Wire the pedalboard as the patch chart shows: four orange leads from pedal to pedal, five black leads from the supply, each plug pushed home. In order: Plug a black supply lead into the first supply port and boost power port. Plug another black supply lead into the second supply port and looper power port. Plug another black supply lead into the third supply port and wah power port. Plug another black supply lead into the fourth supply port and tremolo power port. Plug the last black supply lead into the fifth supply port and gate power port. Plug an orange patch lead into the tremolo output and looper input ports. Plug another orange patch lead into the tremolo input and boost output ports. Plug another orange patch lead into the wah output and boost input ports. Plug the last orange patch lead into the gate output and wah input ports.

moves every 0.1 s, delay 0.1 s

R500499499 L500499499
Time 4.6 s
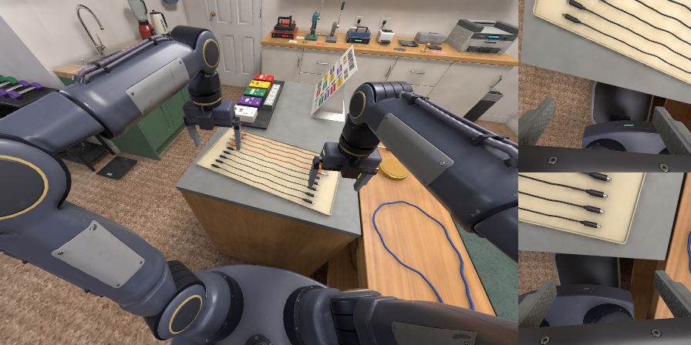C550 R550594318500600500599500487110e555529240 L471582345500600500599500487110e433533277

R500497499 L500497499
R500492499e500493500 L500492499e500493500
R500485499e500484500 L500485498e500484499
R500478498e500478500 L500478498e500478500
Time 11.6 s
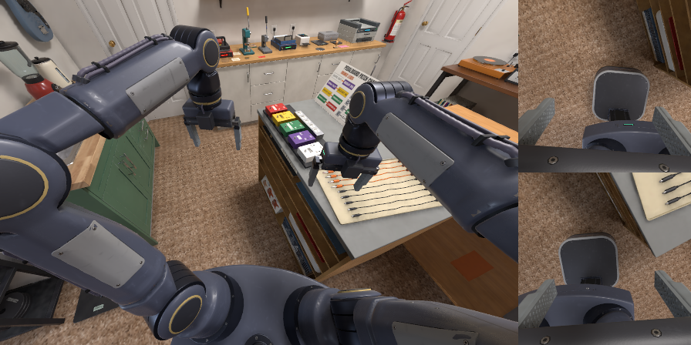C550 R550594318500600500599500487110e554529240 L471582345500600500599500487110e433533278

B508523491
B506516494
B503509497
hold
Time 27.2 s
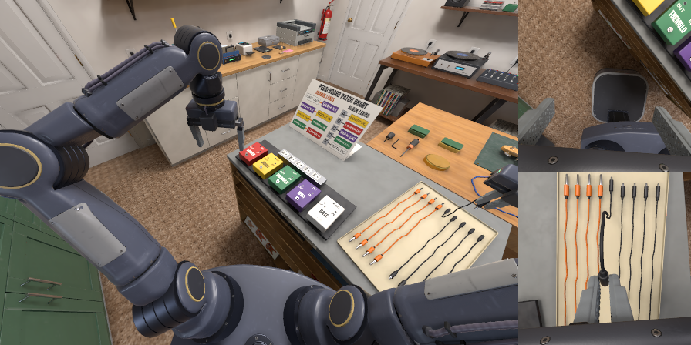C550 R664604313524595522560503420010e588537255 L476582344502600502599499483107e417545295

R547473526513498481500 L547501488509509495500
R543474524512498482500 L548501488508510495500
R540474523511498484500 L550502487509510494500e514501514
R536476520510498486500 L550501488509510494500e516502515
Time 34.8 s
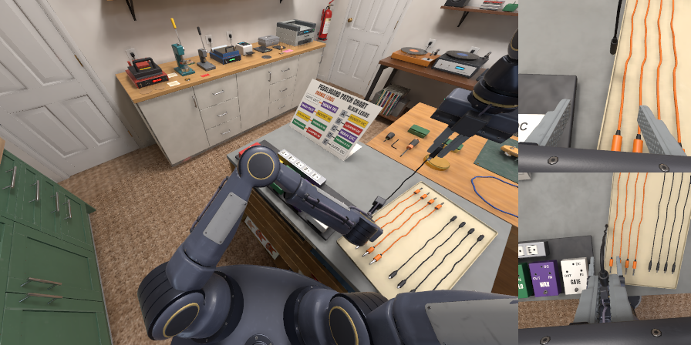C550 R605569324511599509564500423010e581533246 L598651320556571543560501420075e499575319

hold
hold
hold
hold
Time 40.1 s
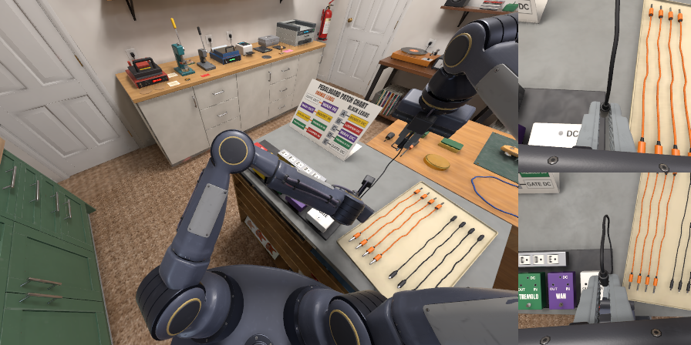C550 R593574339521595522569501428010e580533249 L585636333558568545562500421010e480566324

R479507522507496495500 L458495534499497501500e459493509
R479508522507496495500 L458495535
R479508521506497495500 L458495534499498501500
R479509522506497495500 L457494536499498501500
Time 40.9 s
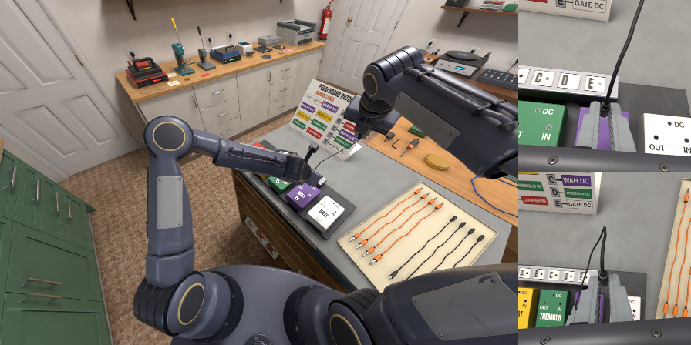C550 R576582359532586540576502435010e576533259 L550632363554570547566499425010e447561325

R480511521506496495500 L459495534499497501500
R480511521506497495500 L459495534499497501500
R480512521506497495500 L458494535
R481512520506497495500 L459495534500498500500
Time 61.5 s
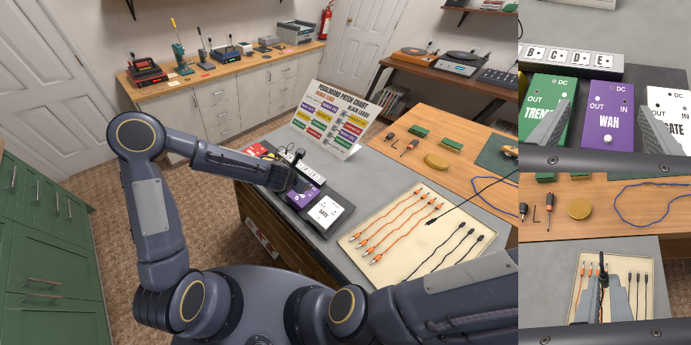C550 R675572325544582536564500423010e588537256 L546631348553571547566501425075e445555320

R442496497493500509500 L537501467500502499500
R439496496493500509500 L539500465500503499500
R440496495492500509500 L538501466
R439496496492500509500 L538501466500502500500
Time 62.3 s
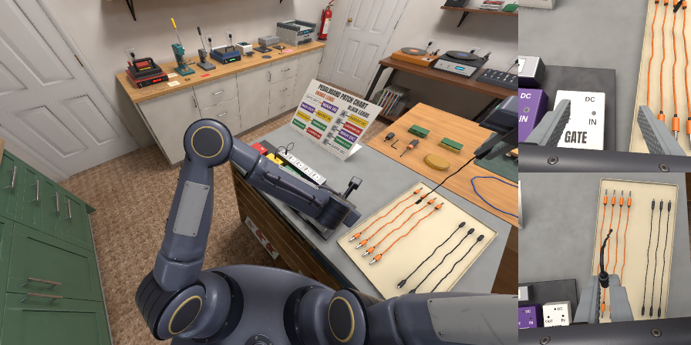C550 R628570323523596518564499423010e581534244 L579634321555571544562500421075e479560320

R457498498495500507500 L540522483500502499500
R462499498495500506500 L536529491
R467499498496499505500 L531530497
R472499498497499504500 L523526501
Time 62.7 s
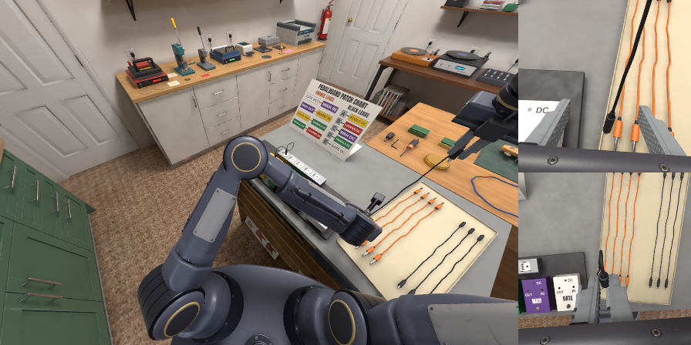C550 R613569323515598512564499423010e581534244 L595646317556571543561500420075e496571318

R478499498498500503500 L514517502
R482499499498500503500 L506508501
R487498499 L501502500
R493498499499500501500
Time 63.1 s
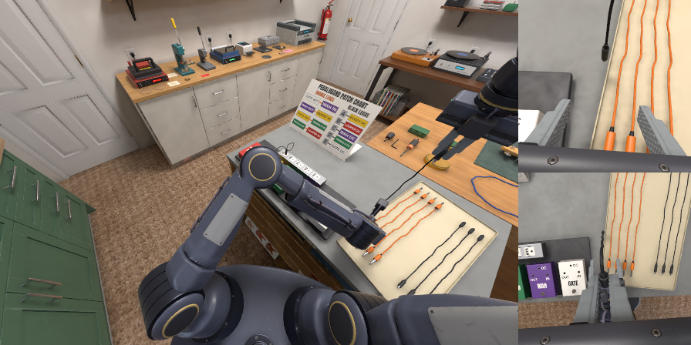C550 R606569323511599509565500424010e581534244 L599650318556571543561500420075e500575317

R497499498
hold
hold
hold
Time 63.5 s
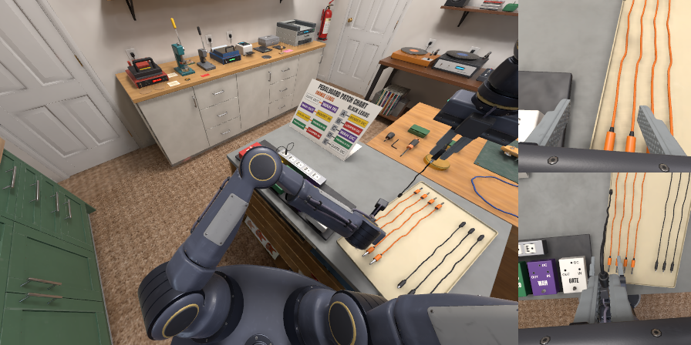C550 R605569322511599508564500423010e581534244 L599650318556571543560500420075e500575318

hold
R498499499 L498499500
L496499500
hold
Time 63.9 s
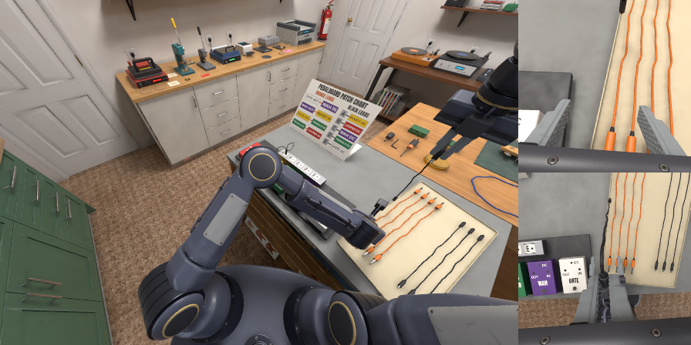C550 R605569322511599509564500423010e581534244 L598650318556571543560500420075e499574318

R498499498
hold
hold
hold
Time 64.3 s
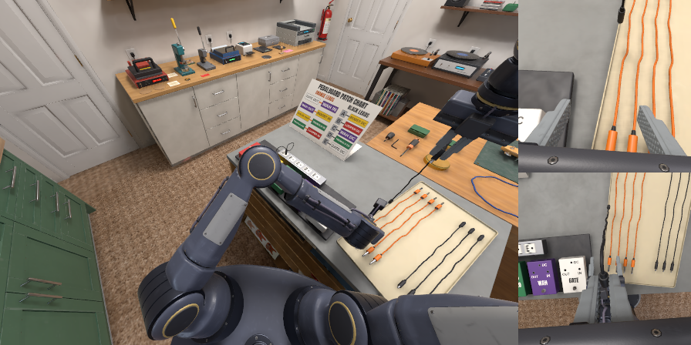C550 R605569322511599509564500423010e581534244 L598650318556571543560500420075e499574318

hold
hold
hold
hold
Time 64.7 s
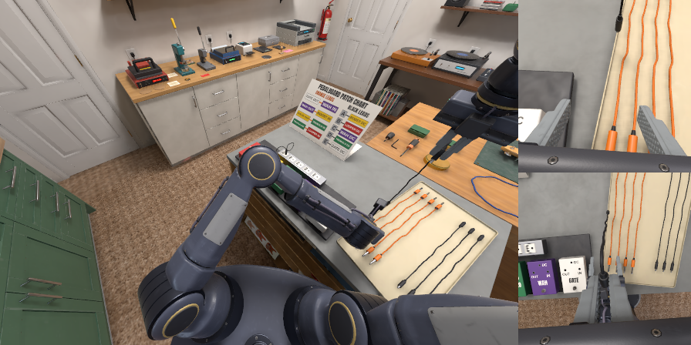C550 R605569322511599509564500423010e581534244 L598650318556571543560500420075e499574318

hold
hold
hold
hold
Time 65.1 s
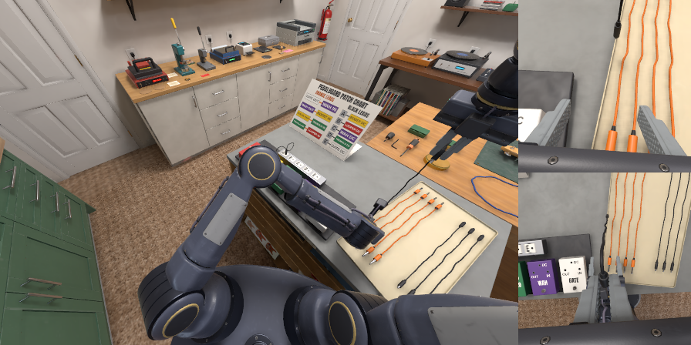C550 R605569322511599509564500423010e581534244 L598650318556571543560500420075e499574318

hold
hold
hold
hold
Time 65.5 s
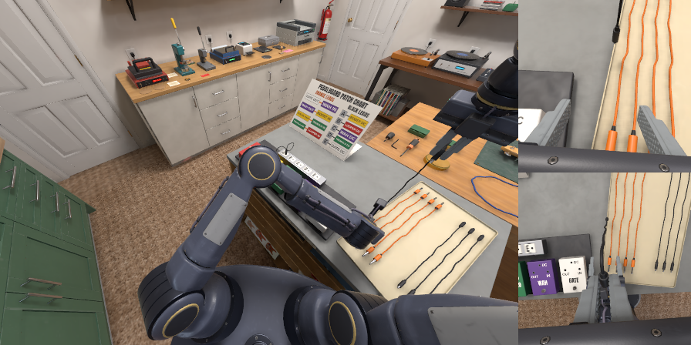C550 R605569322511599509564500423010e581534244 L598650318556571543560500420075e499574318

hold
hold
hold
hold
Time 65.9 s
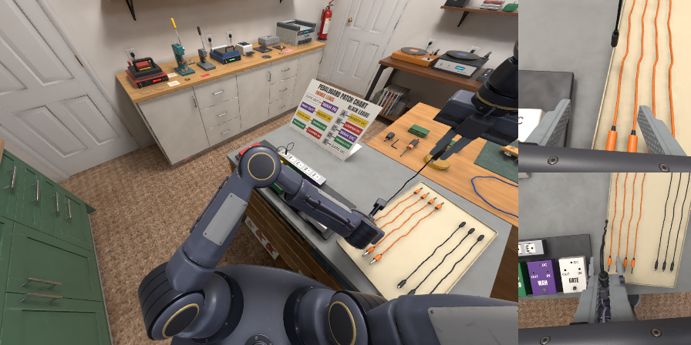C550 R605569322511599509564500423010e581534244 L598650318556571543560500420075e499574318

hold
hold
hold
hold
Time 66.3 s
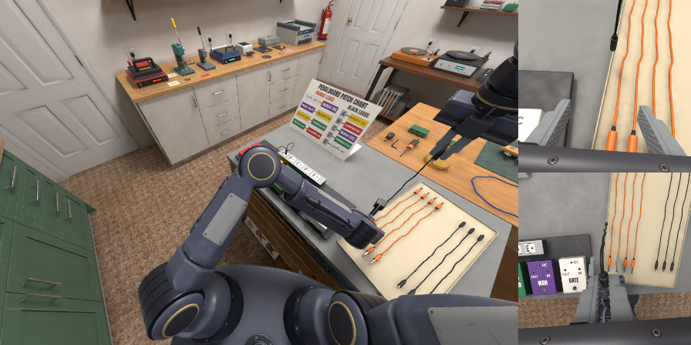C550 R605569322511599509564500423010e581534244 L598650318556571543560500420075e499574318

hold
hold
hold
hold
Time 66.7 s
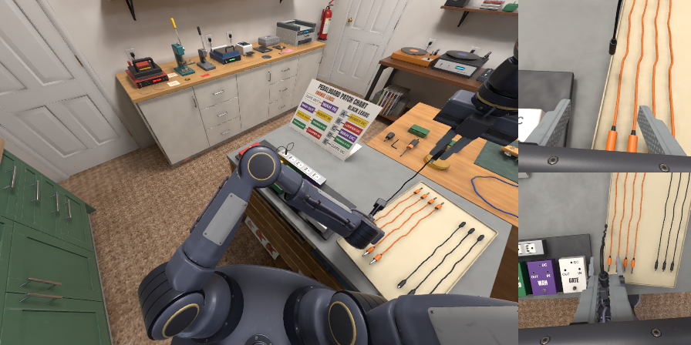C550 R605569322511599509564500423010e581534244 L598650318556571543560500420075e499574318

hold
hold
hold
hold
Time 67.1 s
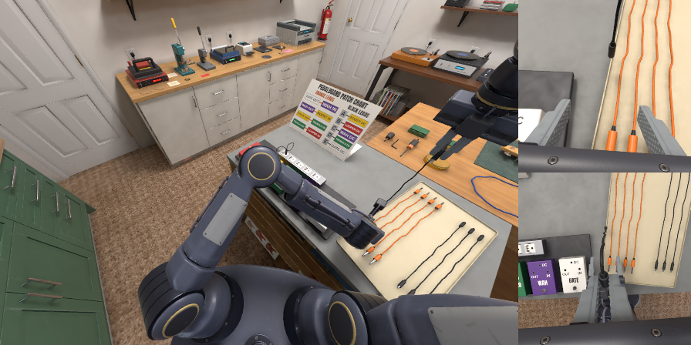C550 R605569322511599509564500423010e581534244 L598650318556571543560500420075e499574318

hold
hold
hold
hold
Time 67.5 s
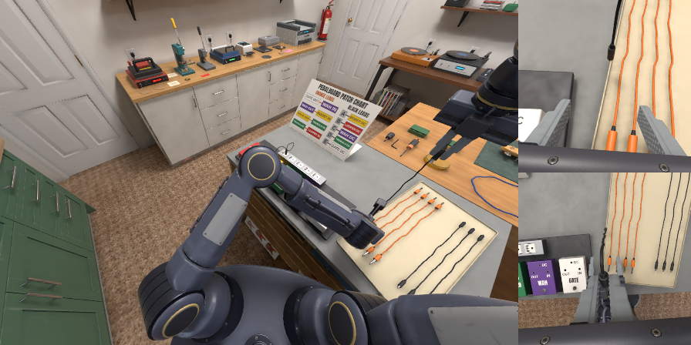C550 R605569322511599509564500423010e581534244 L598650318556571543560500420075e499574318

hold
hold
hold
hold
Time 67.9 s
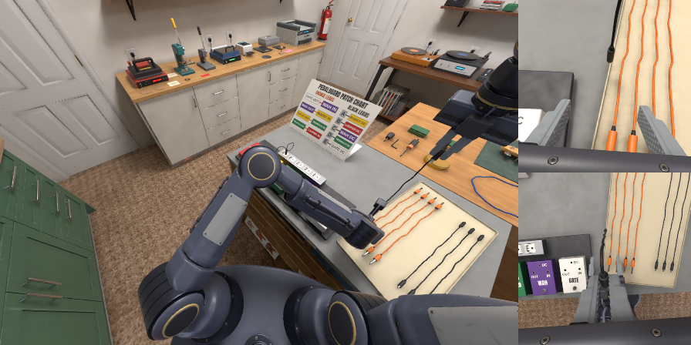C550 R605569322511599509564500423010e581534244 L598650318556571543560500420075e499574318

hold
hold
hold
hold
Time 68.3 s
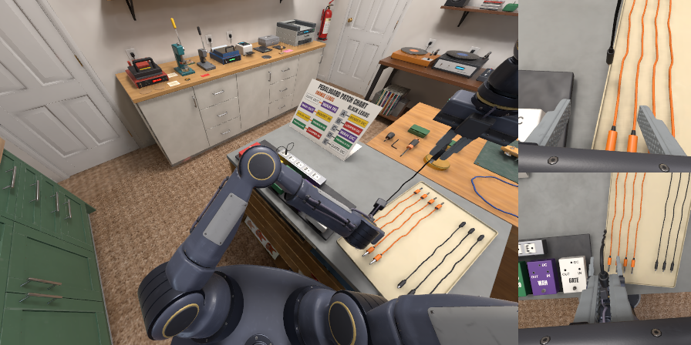C550 R605569322511599509564500423010e581534244 L598650318556571543560500420075e499574318

hold
hold
hold
hold
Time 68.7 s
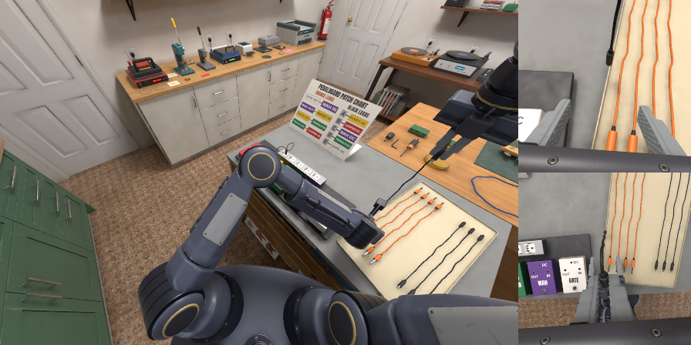C550 R605569322511599509564500423010e581534244 L598650318556571543560500420075e499574318

hold
hold
hold
hold
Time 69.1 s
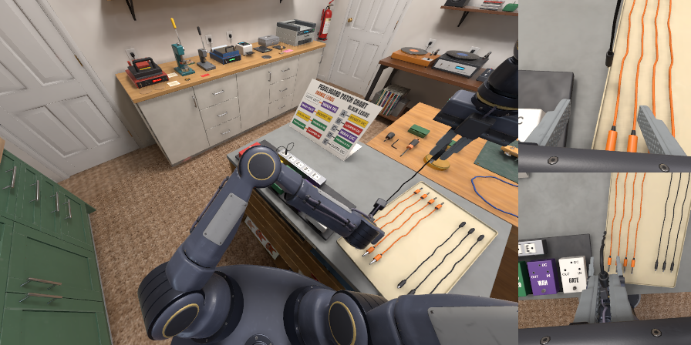C550 R605569322511599509564500423010e581534244 L598650318556571543560500420075e499574318

hold
L504501502501500499465
L510504506
L517507512501500498500
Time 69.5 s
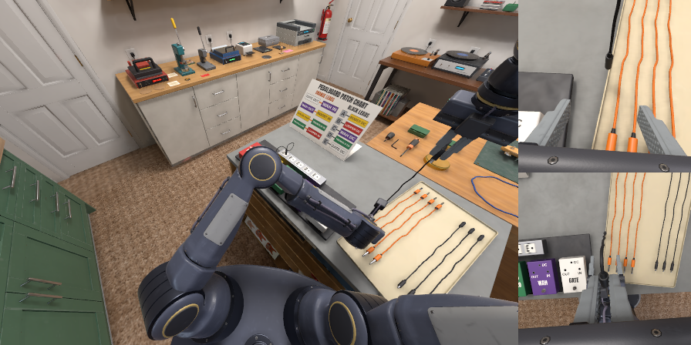C550 R605569322511599509564500423010e581534244 L600651319557570543560500420075e501576318

L523509516501500497500
L526507519
L525504518501500498500
L520500515e511517499
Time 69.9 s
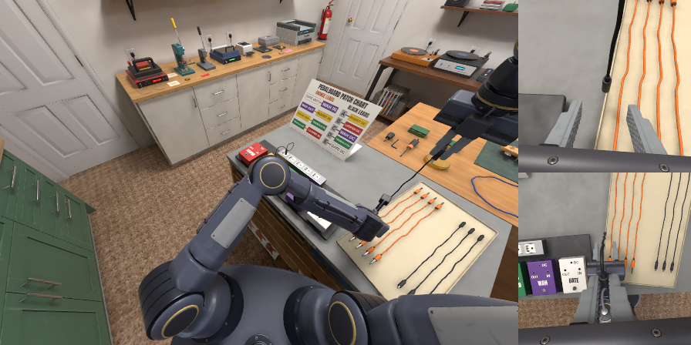C550 R605569322511599509564500423010e581534244 L611655327559568544561499421040e506583317

L513499509
L506499505
hold
hold
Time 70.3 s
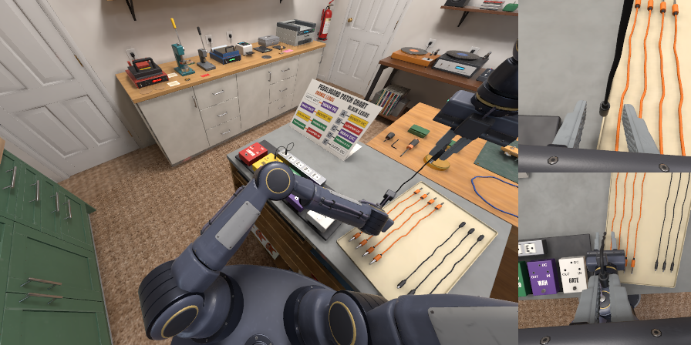C550 R605569322511599509564500423010e581533244 L615655330559568544561499421040e508586316

L499498499501500500460
hold
hold
hold
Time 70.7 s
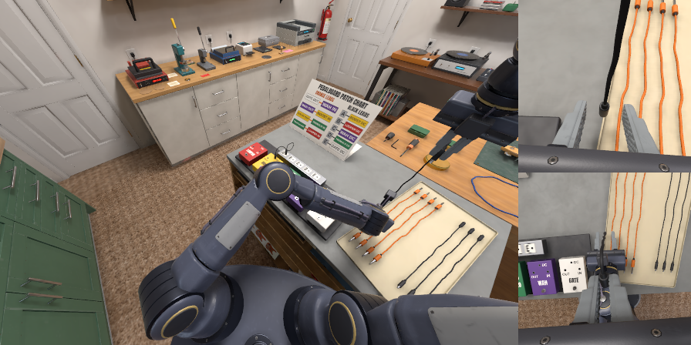C550 R605569322511599509564500423010e581533244 L615655330559567545561500421028e508586316

hold
hold
hold
hold
R495500503501500499500 L493494497
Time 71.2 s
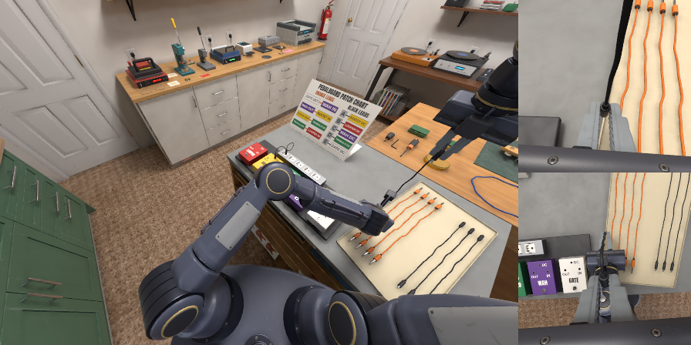C550 R605569322511599509564500423010e581533244 L615655330559567545561500421010e508586316

R491501508502499498500 L486488493
R487502512503498498500 L476478488
R485502515503498498500 L468471485
R482503519504498497500 L461467488
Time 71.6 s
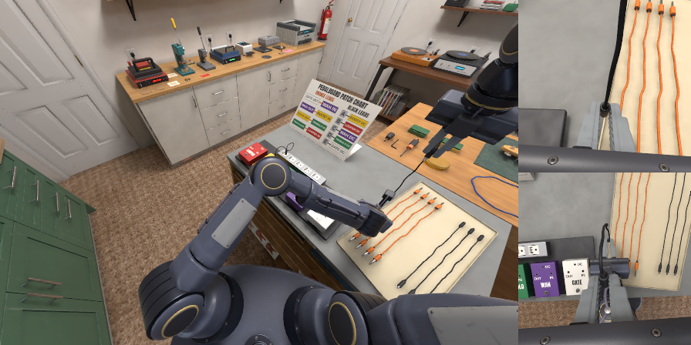C550 R602570326513599511565500424010e581533245 L608649326559567545561500420010e501577318

R479504523505498496500 L456469495499499500500
R477505524505498496500 L455477510499498501500e460477510
R476505525505497496500 L454484523499497501500e458484513
R476506527505497495500 L455491533499496501500e457489513
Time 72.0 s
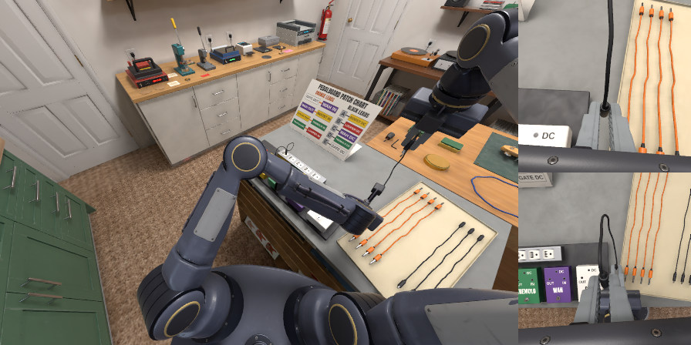C550 R594572336517597518568501426010e581533250 L591637327558568545562499421010e485566322

R476505527505497495500 L457494537500496501500
R476505527506497496500 L458496538500496501500
R476505526506497496500 L458496537500497501500
R476506526506497496500 L457496538499497501500
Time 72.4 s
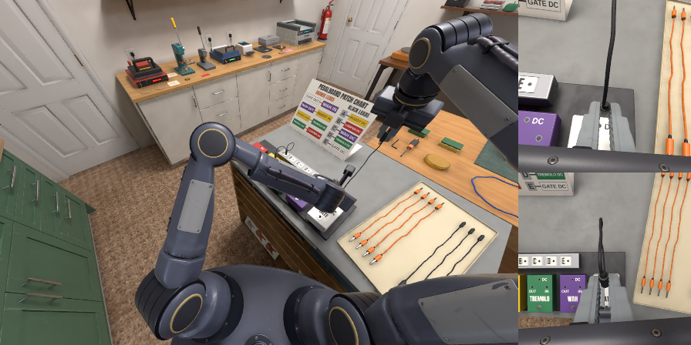C550 R584575348523594526571502429010e579534257 L574635342555569548566500425010e468562325

R475507526505497495500 L457496539499496501500
R476507526505497495500 L458495538499496500500
R476507526505497496500 L459496537500496500500e465499501
R477507525506498496500 L459496537500496501500e466500500
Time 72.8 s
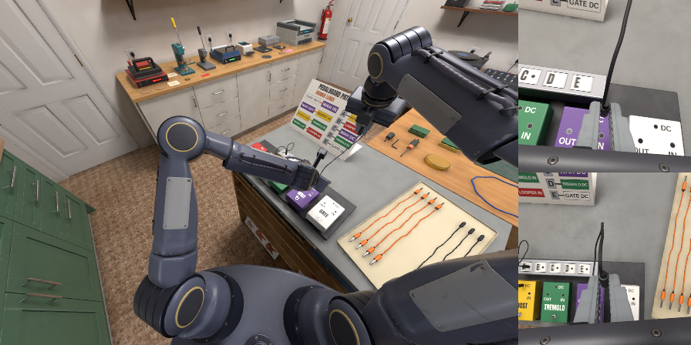C550 R575578359528590533574502433010e577534265 L556633359552570550570499428010e452561325

R477508525506498496500 L460495537500496501500e469501499
R477509525505497496500 L459495537500496501500
R477509526505497496500 L459495537500496500500
R477509526505497496500 L459496538499496500500
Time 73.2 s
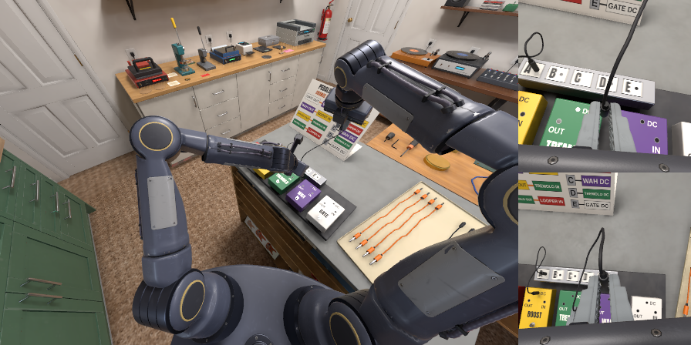C550 R565582371532586541576502436010e572536274 L539632375548570552574500432010e440561324

R478509525505497495500e489507523 L459496537499496501500
R478510524505497495500 L459496537500497501500
R477510525506497496500 L459495537500497501500
R477510525506497496500 L459495537500496500500e477516503
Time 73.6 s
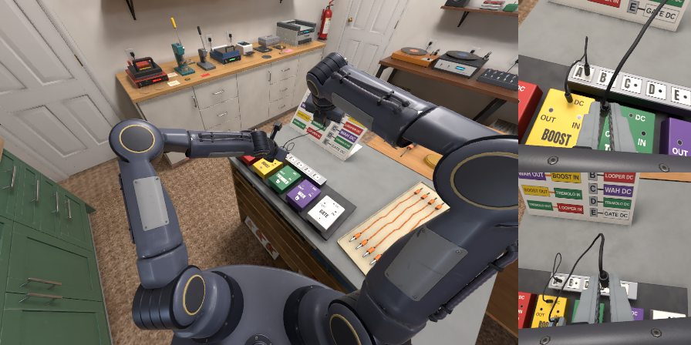C550 R556587382535580548579501439010e567539283 L522631391545571554577500436010e430564324

R478510525505498496500 L460496537500496501500
R478511525505498496500 L460497538500496501500
R479511524505497496500 L463498538500496500500
R480510523505497496500 L471508538500497500500
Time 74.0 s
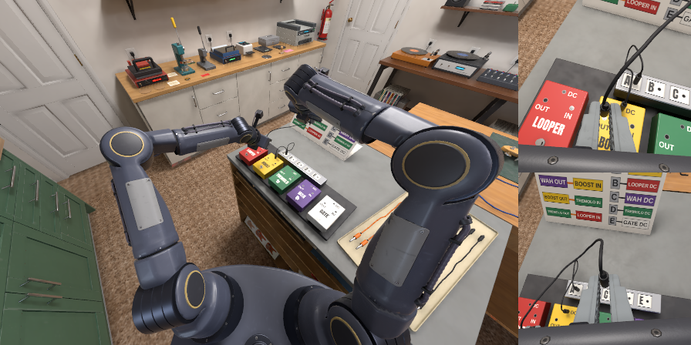C550 R547591393538575554581501442010e560543292 L505629408541572556580500441010e422571325

R480509522505497496500 L483519537500498501500
R483508519504498497500 L498529531
R486507516504498498500 L508532525e516532521
R490504511503498498500 L512526516501499500500
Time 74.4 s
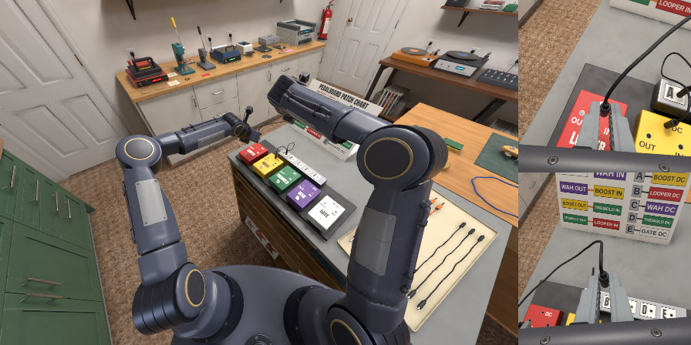C550 R539595402540569560583500444010e553547298 L500639422540573556582500442010e426583333

R492503508502499498500 L509518510
L506509504
R499500500
hold
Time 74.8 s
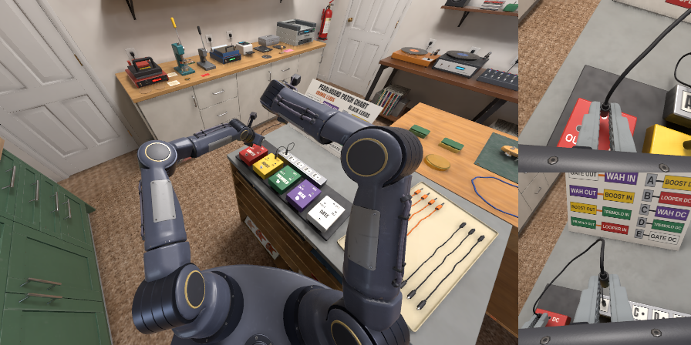C550 R536597405541567562584500445010e550549300 L503646427539572557582500443010e429587335

hold
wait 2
R502499499 L501499499
R503500499 L502499499
hold
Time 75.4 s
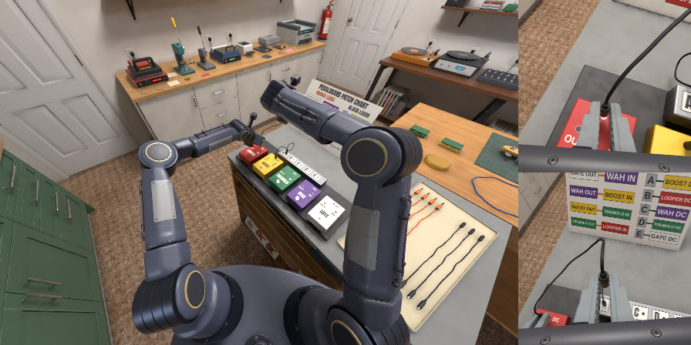C550 R536597406541567562584500445010e551549300 L503646427539572557582500443010e429587335

hold
hold
L500503498
L500507498
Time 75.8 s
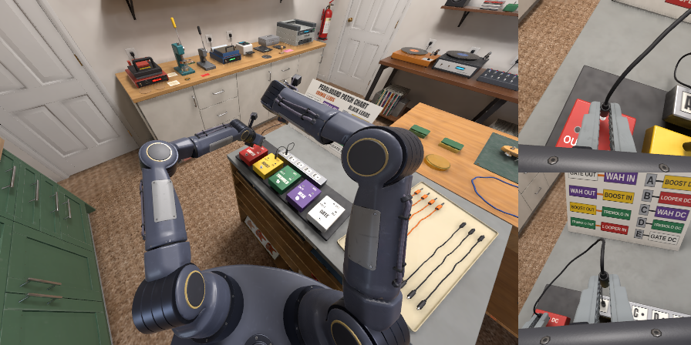C550 R537597406541567562584500445010e551549300 L503646427539572557582500443010e429587336

L500508498
L500506499
L500505499
L501506499
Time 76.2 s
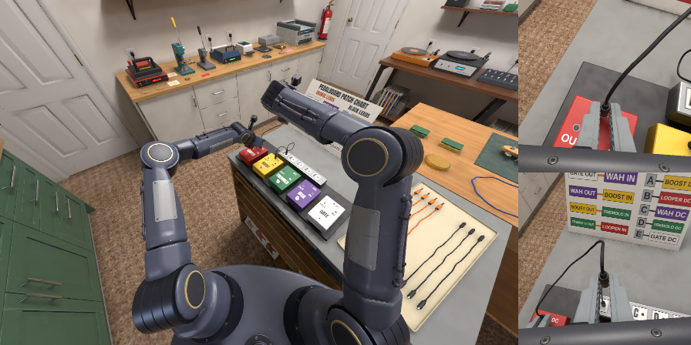C550 R537597406541567562584500445010e551549300 L503649427539572557582500443010e429588336

L500509498
L500512497
L500512497
L500509498
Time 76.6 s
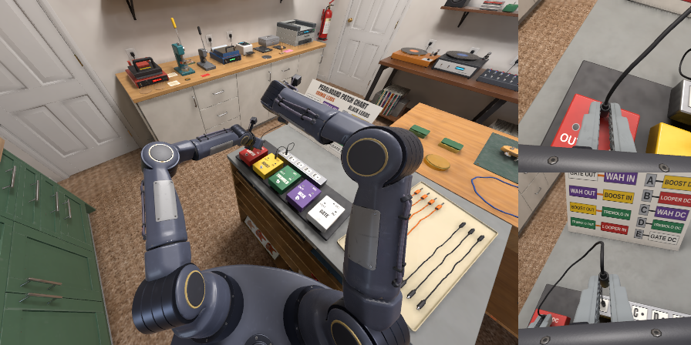C550 R537597406541567562584500445010e551549301 L503652427540571558582501443010e429589336

L500503498
L500498498
hold
R500498498
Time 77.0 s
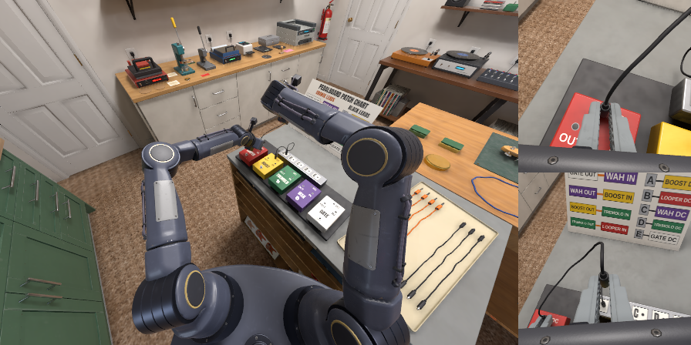C550 R537597406541567562584500445010e551549300 L503652427539572557582500443010e430589336

hold
hold
L500498498499500500512
hold
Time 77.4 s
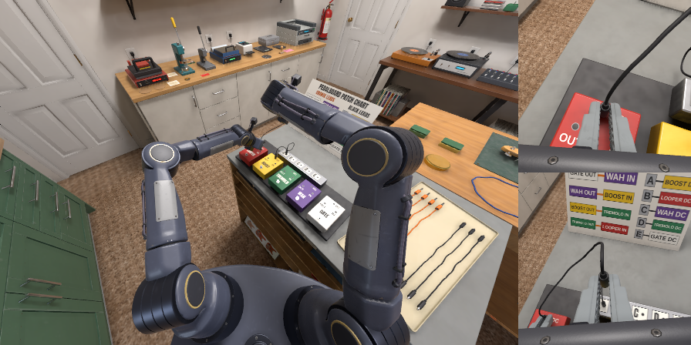C550 R536597405541567562584500445010e550549300 L503652427539572557582500443010e430589336

L500498498500500500500
hold
hold
L501499499
hold
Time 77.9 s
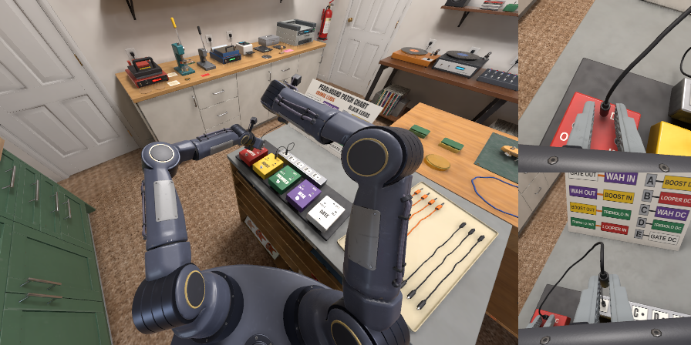C550 R537597406541567562584500445010e551549300 L503651427539572557582500443022e430589336

hold
hold
R505506499500499500500 L497493494
R511514500500498500500 L493487489
R519524502499497501500 L489479483
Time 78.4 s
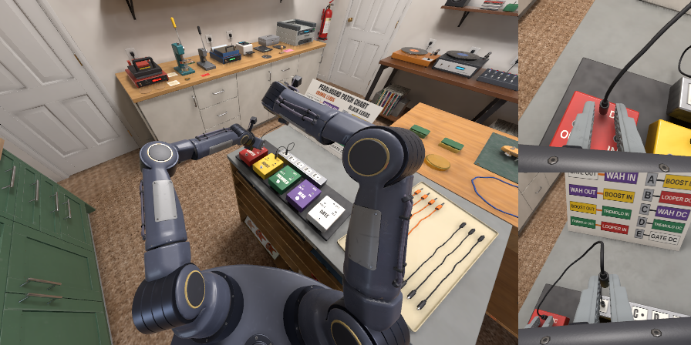C550 R539600406540567562584499447010e552549300 L502649425539572557582500443022e428586335

R523533503499496502500 L487472479e481481485
R526540503498496502500 L484464476
R524544501498496501500 L480460476500501500500
R512544495499497501500e509508508 L470464479500502500500
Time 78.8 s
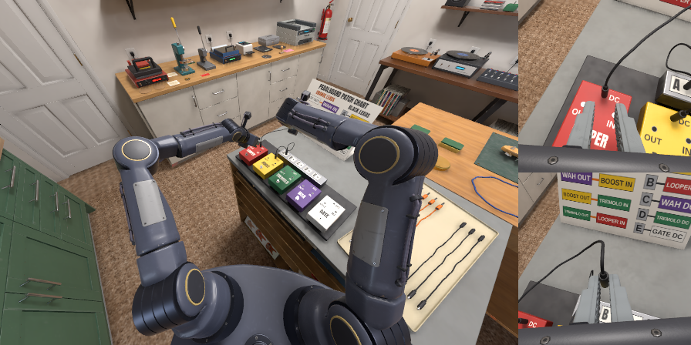C550 R548616407535570563587500451010e558551302 L495635416539572557582500443022e419576326

R498542490500498501500e501507508 L461474485500504500500
R490540487 L454484492501505499500
R488539487 L454492496501505499500
R491537491 L464497498501504499500e474516489
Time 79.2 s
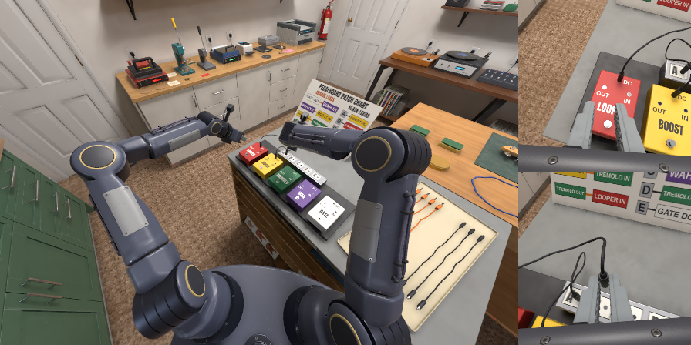C550 R546634403533570563588501453010e557553305 L477628412543571555579500438022e405575317

R496534495 L478498499501503499500
R499528497 L490499500
R500520497 L498499499
R500511498500499500500
